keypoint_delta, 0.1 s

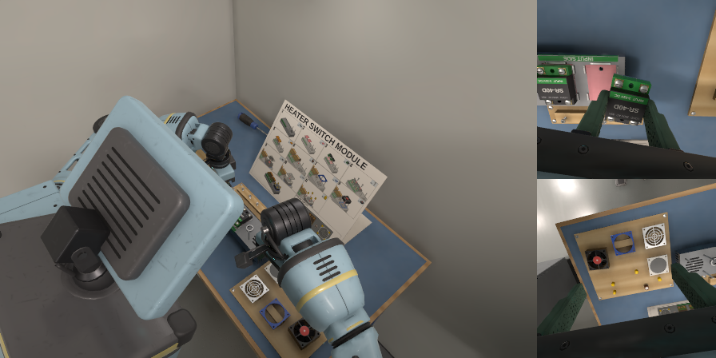R 50 735 346, 0 100 0, -64 0 77, 110. L -114 881 707, 1 100 1, -46 0 89, 44. Base. Camera 973, 3 76 64, 100 -4 0

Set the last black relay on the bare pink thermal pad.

R500500500 L519509469494500486503500515
